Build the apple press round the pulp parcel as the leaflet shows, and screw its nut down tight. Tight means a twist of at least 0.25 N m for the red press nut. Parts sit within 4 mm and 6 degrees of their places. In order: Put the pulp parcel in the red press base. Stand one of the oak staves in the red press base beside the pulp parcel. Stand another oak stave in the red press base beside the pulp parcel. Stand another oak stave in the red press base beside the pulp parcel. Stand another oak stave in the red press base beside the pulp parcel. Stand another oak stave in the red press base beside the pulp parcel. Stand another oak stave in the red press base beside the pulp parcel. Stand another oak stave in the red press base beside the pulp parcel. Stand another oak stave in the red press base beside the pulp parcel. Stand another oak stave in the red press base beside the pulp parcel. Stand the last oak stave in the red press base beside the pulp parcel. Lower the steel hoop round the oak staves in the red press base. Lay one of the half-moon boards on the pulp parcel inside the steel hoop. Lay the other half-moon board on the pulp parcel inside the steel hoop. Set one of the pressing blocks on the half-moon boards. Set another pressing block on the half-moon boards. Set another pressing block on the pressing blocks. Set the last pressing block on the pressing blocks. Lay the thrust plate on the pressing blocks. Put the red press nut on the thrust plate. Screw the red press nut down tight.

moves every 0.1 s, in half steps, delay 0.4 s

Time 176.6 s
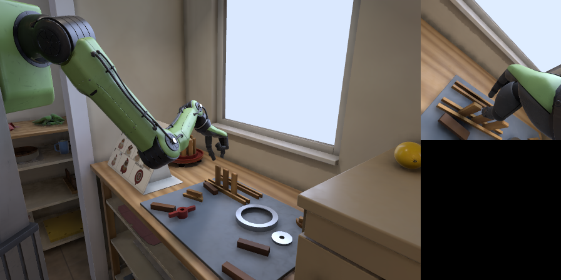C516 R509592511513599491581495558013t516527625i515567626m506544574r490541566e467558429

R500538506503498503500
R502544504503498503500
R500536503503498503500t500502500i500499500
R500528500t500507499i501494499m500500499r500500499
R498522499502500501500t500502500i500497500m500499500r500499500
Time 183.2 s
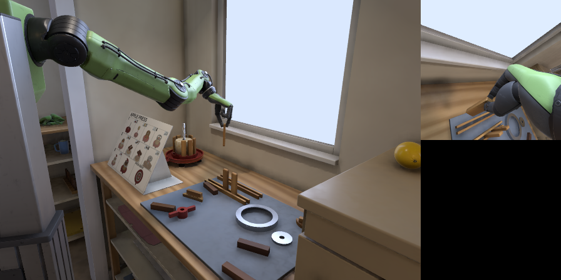C516 R513568552504598483599495491000t515537624i516557626m507545562r490543556e466528490

B500500554
R502500498 B500500545
B500500535
B500500523
R502500500 B500500512
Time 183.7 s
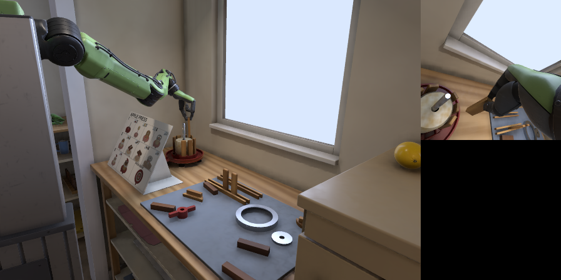C516 R471568583508598484598495517000t516537625i516556626m507545562r490543556e442528512

R504500500500502500500
hold
R502498500
hold
hold
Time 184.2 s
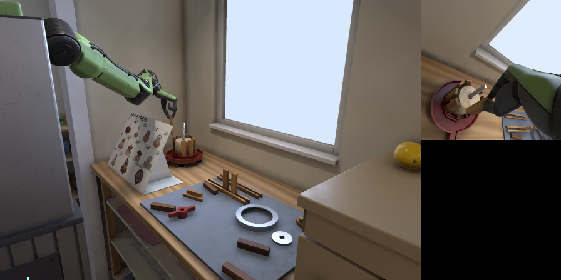C516 R452568593510598485596494528000t516537625i516556626m507545562r490543556e431528519

hold
R500504500
R500512500e500512500
R500516500e500518500
R498510500
hold
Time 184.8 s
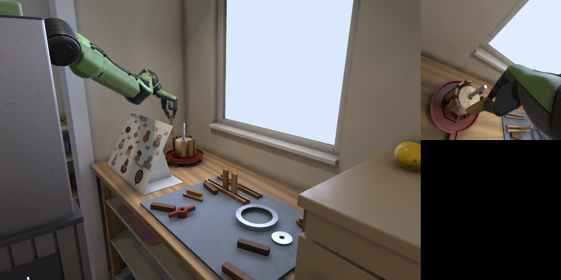C516 R452568593510598485596495527000t516537625i516556626m507545562r490543556e431528519

hold
R500500498
hold
R500502500
R500528502500496500500
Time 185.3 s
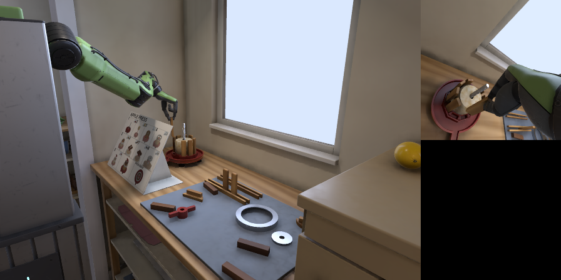C516 R452571593510598485596495527000t516537625i516556626m507545562r490543556e431530519

R498562504502494502500
R500578504502494502500
R502572504504494502500
R504558502t501512496
R506544500504498502500
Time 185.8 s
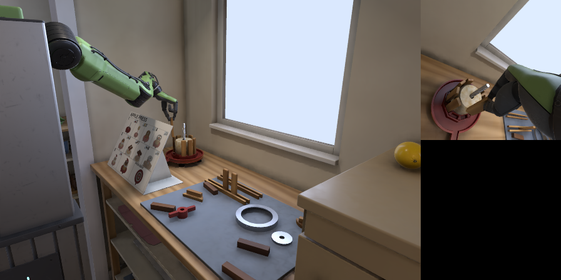C516 R453573593510598485596495528000t516537625i516556626m507545562r490543556e431531519

R504526498
hold
R500500500
hold
R500500500
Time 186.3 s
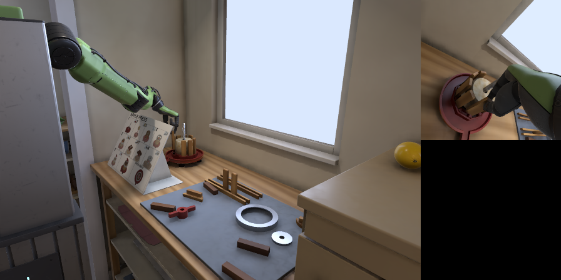C516 R453590594508599488595496532000t516537625i516556626m507545562r490543556e428536517

R500506500502498500500
R502514502
R502520500
R502520500500498502500
R500520498
R500518498502498500500
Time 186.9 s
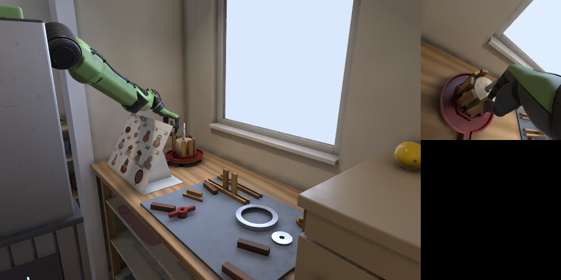C516 R454592594509599489594496532000t516537625i516556626m507545562r490543556e428536516

R500514498
hold
hold
hold
hold
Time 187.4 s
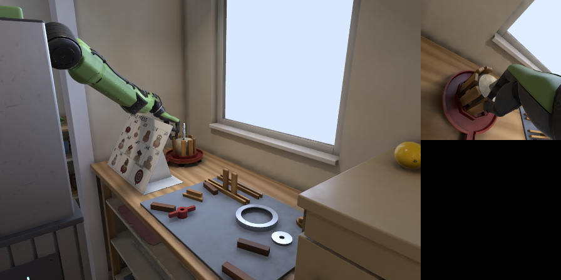C516 R454597594508599490594496534000t516537625i516556626m507545562r490543556e427537516

hold
hold
R498500500
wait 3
Rt500507498i501493498
Rt500501500i500499500
Rt500499500i500501500
Rt500497500i500502500
Rt501497500i500503500
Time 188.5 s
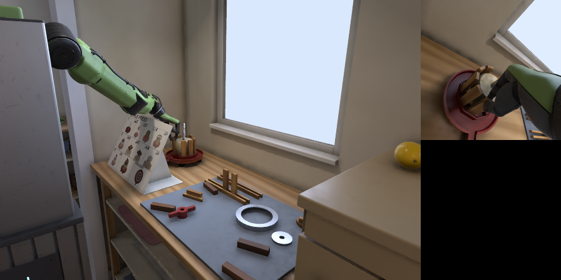C516 R454598594508599490594496534000t516537625i516556626m507545562r490543556e427538516

Rt500494500i499506500m500500502r500499502
Rt500496499i499507499r500499505
Ri498507499m500499507r500499505
Ri499503500m500499504r500499506
Rt499500500i499500500m500499507r500499505
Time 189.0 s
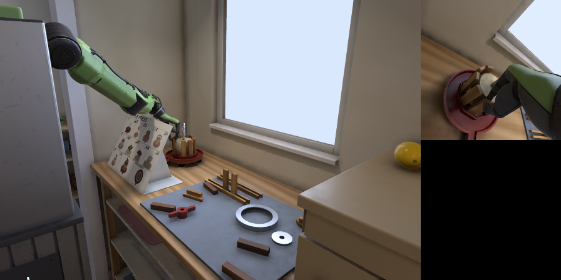C516 R454598594508599490594496534004t516533625i516559626m507545563r490543556e427538516

R500494500i500498500m500500505r500499504
R500484500498502500500i500498500m500500505
R500470500498502498500r500500501
R498456500496502498500r500500501
R498454500496502498500
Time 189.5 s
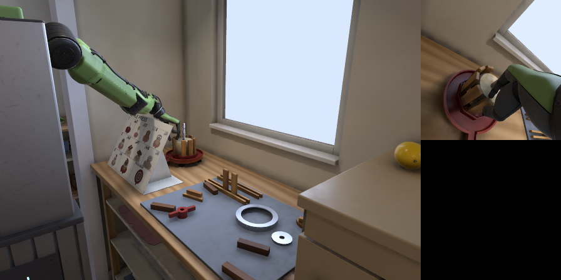C516 R454598594508599490594496534010t515530624i515565625m507543570r490541564e427538516

R500470500
hold
hold
hold
R498494500e500494500
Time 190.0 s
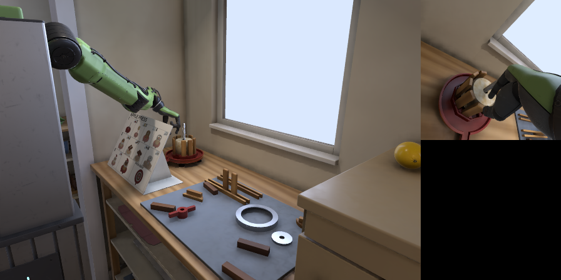C516 R454589594509599488594495533009t515530624i515564625m507543574r490540566e429536517

R498480500e500480500
R500462500e500464500
R500448498e502454500
R500440498e502450500
R500446498e502452500
R500452498e500454500
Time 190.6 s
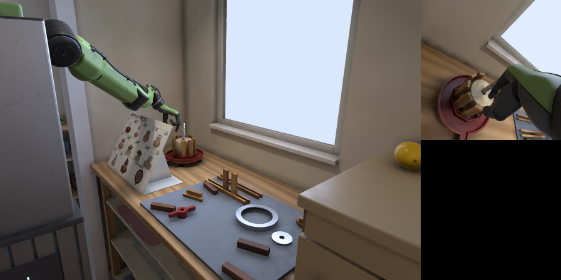C516 R454586594509599487594496533009t515530624i515564625m507543574r490540566e429533517

R500454498e500454500
R500456498e500454500
R500464500e498456500
R500482498e498476500
hold
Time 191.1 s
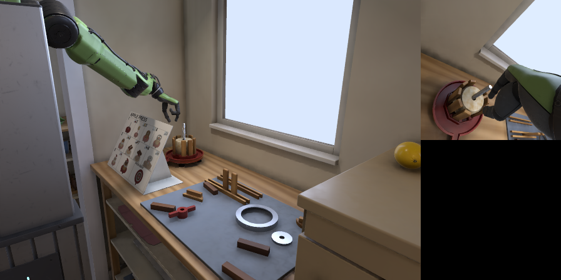C516 R454572594509599487594495533009t515530624i515564625m507543574r490540566e429521517

hold
R500498502
hold
hold
B500500495
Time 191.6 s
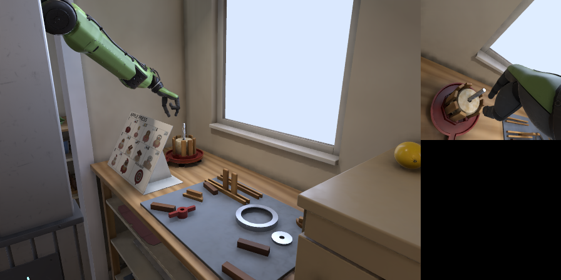C516 R454566594509599487594495533009t515530624i515564625m507543574r490540566e429513517

B500500484
B500500467
R504500498 B500500452
B500500440
R504500498500500500500 B500500431
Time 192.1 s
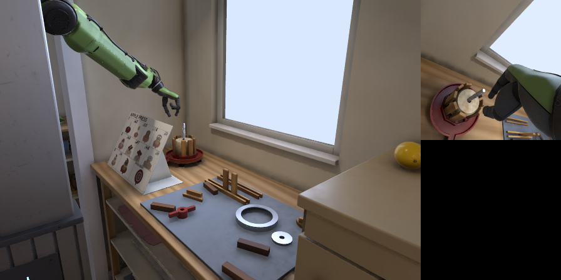C516 R455566593509599487595495532009t515530624i515564625m507543574r490540566e429513517

B500500426
R500498500 B500500424
R500498500 B500500427
B500500433
B500500442
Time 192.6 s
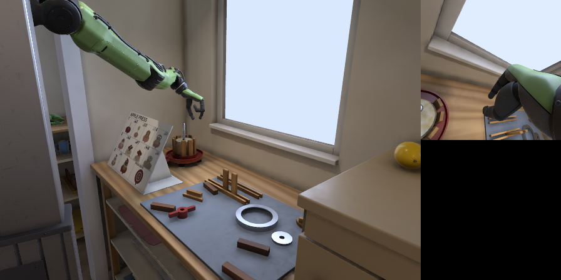C516 R490566573507599486599495513009t515530624i515564625m507543574r490540566e447513505

B500500454
R496498502 B500500468
R495498503 B500500484
R493500504
hold
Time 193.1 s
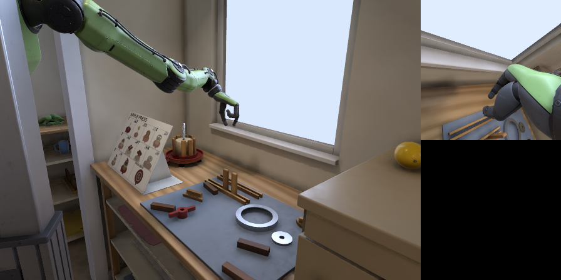C516 R525566541503599485599495488009t515530624i515564625m507543574r490540566e467513484

hold
hold
hold
R502508483504498486500t500497500i500503500
R502516465508496473500
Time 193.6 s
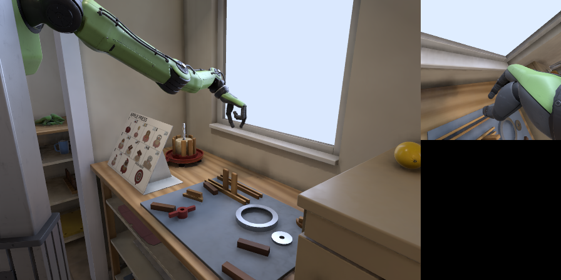C516 R530566535502599485599495484009t515530624i515564625m507543574r490540566e471513479

R496524450510490468500
R491522444511484469500
R485526442513480473500
R483526441512476480500
R484530443510470485500
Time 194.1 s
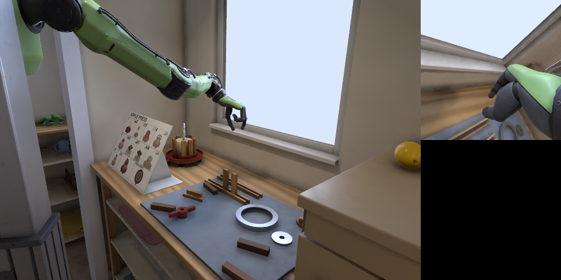C516 R530568531515598488598484486013t515527624i515566625m507544574r490540566e473517471

R485530445507466492500
R488532447504466498500
R490534451499466503500
R493536456497466508500
R494536458498466513500
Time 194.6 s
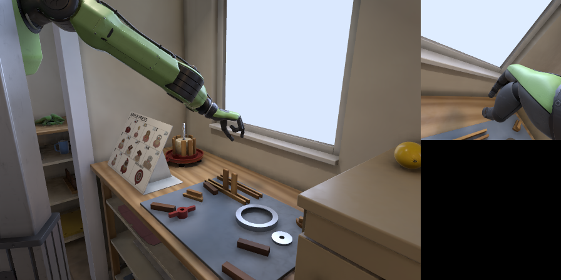C516 R528574517534594503594466502014t515527624i515567625m507544574r490540566e483516444

R497536459495468516500
R497536459492470520500
R498536458492474524500
R498532458492476527500
R496528457488480529500
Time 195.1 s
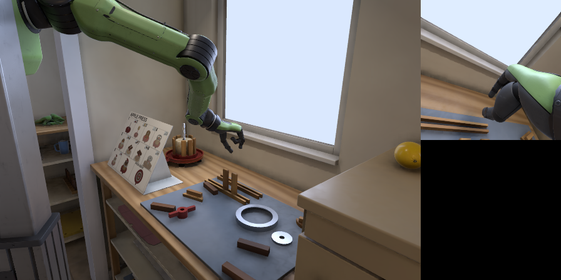C516 R526583504526595514590470533014t515527624i515567625m507544574r490540566e493499432

R495522460487482527500
R498514474490490516500
R499504489
hold
R500498500500500500500
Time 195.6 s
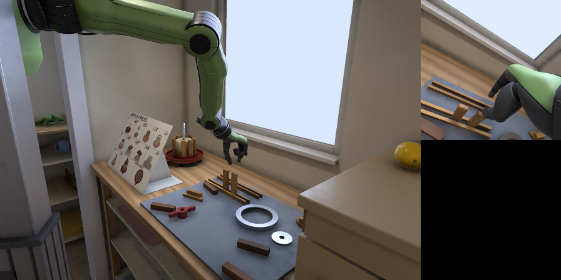C516 R524591494501600509584494554014t515527624i515567625m507544574r490540566e497485435

hold
hold
hold
hold
R502518499508498503500
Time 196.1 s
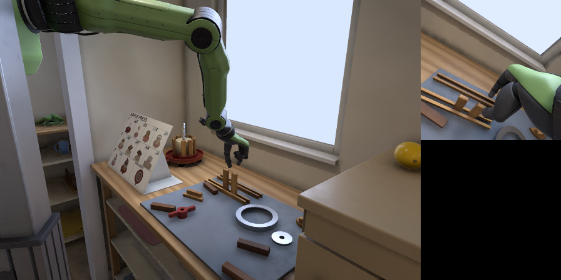C516 R524593491496600506582499557014t515527624i515567625m507544574r490540566e497482437

R504538500515498508500
R502546499515498508500
R500540500511498503500t500503500i500497500
R499532503507500501500t500505499i500496499r500500499
R499524503t500503500i500497500r499500500
R499514503502500499500t500503499i500497499r500500499
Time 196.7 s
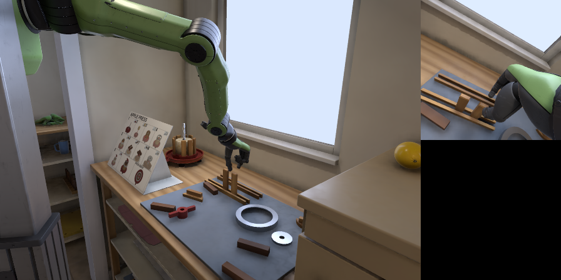C516 R525597491493599513582499557014t515527624i515567625m507544574r490540566e495489430

Rt500499501i500500501r500500501
Rt500502500i500498500r501500500
Rt500501501r500500501
Rt500504500i500495500
Rt500504500
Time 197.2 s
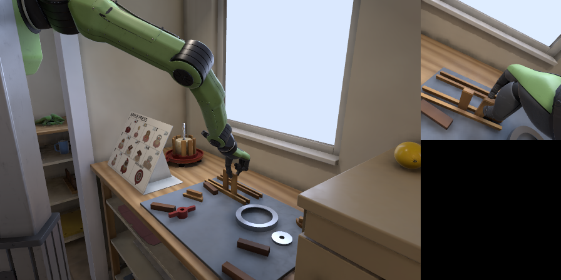C516 R524603492492598517582497558007t515531624i515563625m507544574r490540566e490502424

Rt500505500i501496500
Rt500504500i501495500
Rt500504500i501495500
Rt500503499i500496499r500500499
Rt501508497i501493497m500500498r500500497
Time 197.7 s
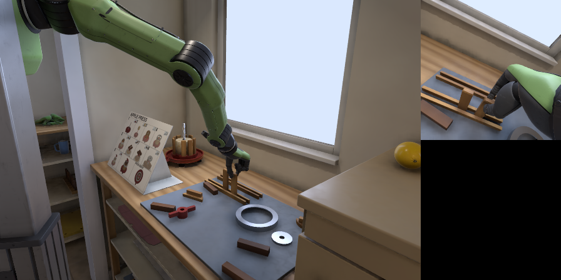C516 R524603492492598517582496558002t515534624i516559626m507544574r490540566e490503424

Rt501511495i502489495m500500497
Rt501511496i502490496m500500497r500500497
Rt501512496i502489496m500500497r500500497
Rm500500497
Rm500500497r500500497
